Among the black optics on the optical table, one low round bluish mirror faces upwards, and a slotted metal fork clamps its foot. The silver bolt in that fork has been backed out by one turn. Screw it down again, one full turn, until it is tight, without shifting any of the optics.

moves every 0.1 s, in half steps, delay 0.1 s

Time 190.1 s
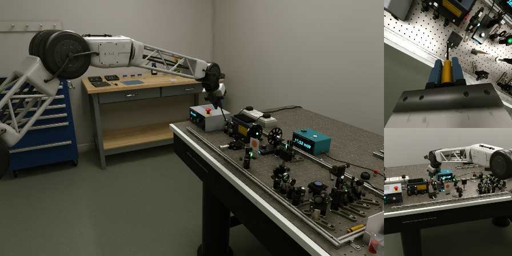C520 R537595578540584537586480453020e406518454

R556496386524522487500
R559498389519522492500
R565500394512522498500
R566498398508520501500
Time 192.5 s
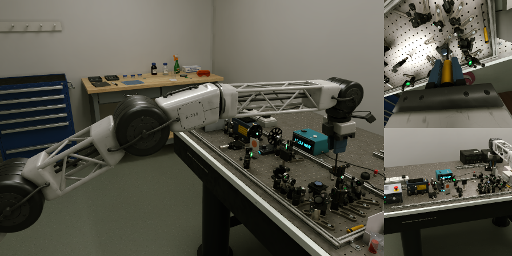C520 R624606472508600503514502401020e471569425

R514576504496508514500
R508564503499502508500
R504548503499500504500
R502534502
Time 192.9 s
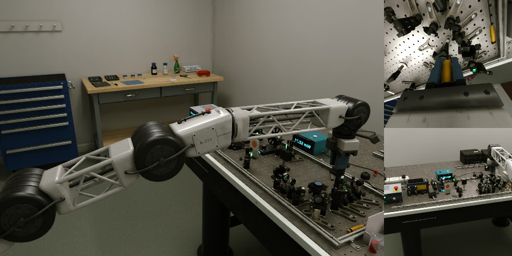C520 R626620472500600501510500400020e477581426

R500520502
R500510500
R500504500
hold
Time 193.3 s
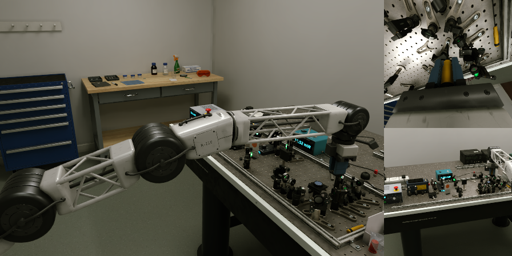C520 R626623472500600500510500400020e477582426

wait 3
R500502500
R498504500
R496508499
R496510499
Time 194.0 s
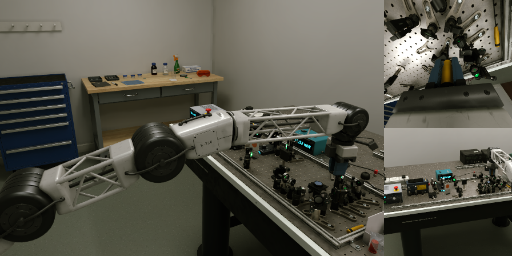C520 R626624472500600500510500401020e476581426

R500510500
R500508500
hold
R500502500
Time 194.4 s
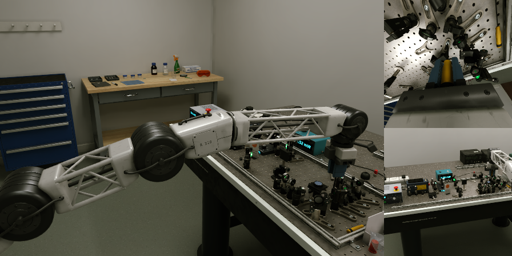C520 R625625472500600501510500401020e476580426

hold
R500504500
hold
hold
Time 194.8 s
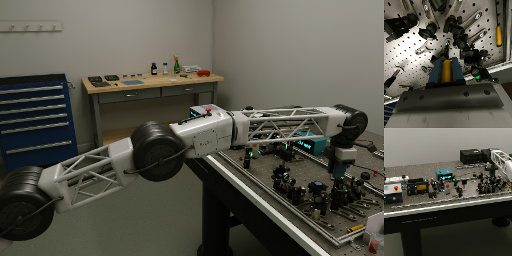C520 R625626472500600501510500401020e476580426

R500504500500516500500
R500506500500536500500
R502508500500562502500
R502508502500586502500
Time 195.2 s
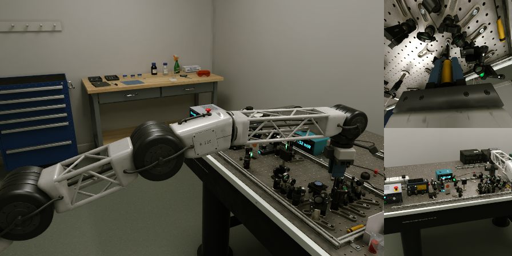C520 R625626472500600501486501401020e476581426

R499508504498598500500
R499508504498600500500
R500508502500600500500
R502508502500602500500
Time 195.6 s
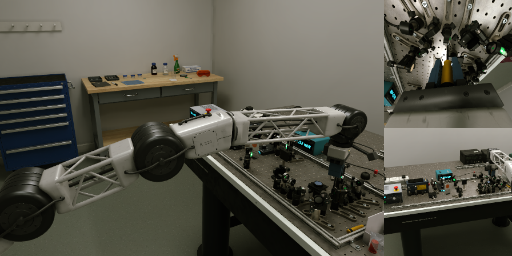C520 R625626473500600500425500434020e476581427

R502508502500602500500
R502508502500600500500
R502508500500600500500
R502508500500602500500
